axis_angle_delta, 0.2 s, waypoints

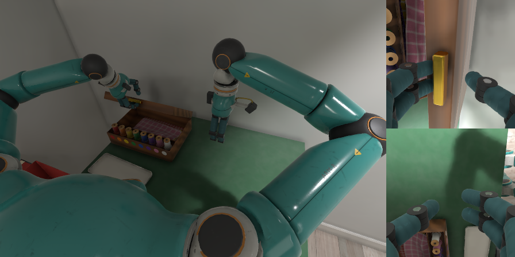R 394 -180 1073, 0 0 -100, -99 14 0, 24, tips 0 -21 146, 12 20 146, -12 20 147. L 549 192 1042, 56 -7 -82, 82 -11 57, 32, tips 0 25 145, 12 -24 146, -12 -24 146. Base. Camera -30 -217 1479, 71 21 -68, 26 -97 -3

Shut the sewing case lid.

right position: 0.1 0.0 0.0; gripper: 2.4; thumb: 0.0 0.0 0.0; index: 0.0 0.0 0.0; middle: 0.0 0.0 0.0
left position: -0.2 0.1 -0.5; rotation: -0.15 -0.99 0.00 0.7; gripper: 3.1; thumb: 0.0 0.0 0.0; index: 0.0 0.0 0.1; middle: 0.0 0.1 0.0
